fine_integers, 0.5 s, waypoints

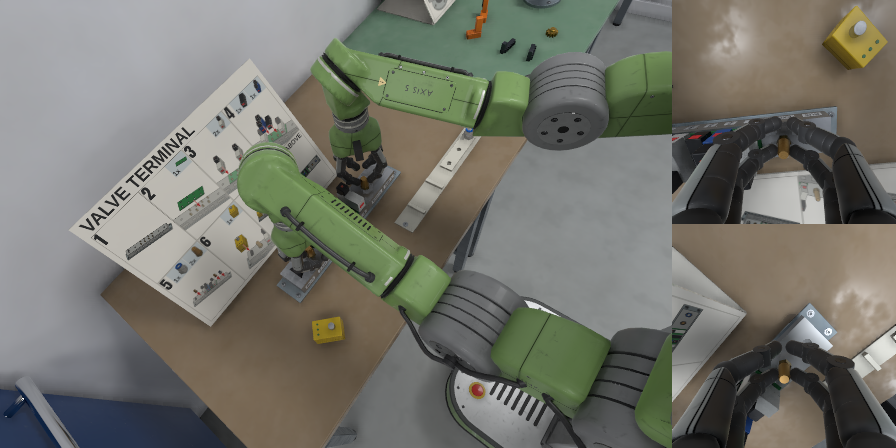R 568 -1 63, 1 0 -100, -69 -72 0, 3, tips 18 -9 147, 18 10 147, -18 14 148, -18 -14 148. L 534 198 62, 0 -1 -100, 13 99 -1, 4, tips 18 10 147, 18 -10 147, -18 -14 148, -18 14 147. Base. Camera 228 330 699, 42 -28 -86, -77 -61 -18
56768,-60,6307,-29115,11766,-99,325,1836,-924,14665,1842,1001,14678,-1842,1373,14801,-1842,-1373,14818,53440,19845,6246,1999,31323,-82,429,1846,996,14654,1842,-1033,14670,-1842,-1422,14750,-1842,1400,14735,0,0,0

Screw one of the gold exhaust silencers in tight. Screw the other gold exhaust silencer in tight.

56473,-266,6229,-27680,14882,-75,8,1836,778,13814,1842,-1422,13422,-1842,-1178,13449,-1842,1277,13464,53536,20223,6179,5343,30958,-104,0,1846,-1418,13314,1842,2432,12547,-1842,1959,12709,-1842,-1939,12682,14,16,2
